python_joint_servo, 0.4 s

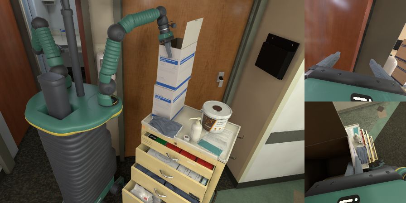R joints 46 6 20 73 -23 93 69, 371 -470 1525, -5 -38 -92, -99 13 0, 3. L joints 70 23 0 119 82 91 38, 420 427 1397, 89 -46 -8, -46 -89 2, 110. Torso joints 870. Base. Camera -729 -824 1913, 78 32 -54, 42 -90 7
right.servo_j([0.801, 0.112, 0.345, 1.279, -0.407, 1.617, 1.198])
right.gripper.move(0.003)
left.servo_j([1.219, 0.400, -0.006, 2.085, 1.424, 1.590, 0.670])
left.gripper.move(0.110)
torso.move(0.870)
base.move(0.000, 0.000, 0.000)

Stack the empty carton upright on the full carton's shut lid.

right.servo_j([0.805, 0.104, 0.343, 1.291, -0.399, 1.603, 1.197])
right.gripper.move(0.004)
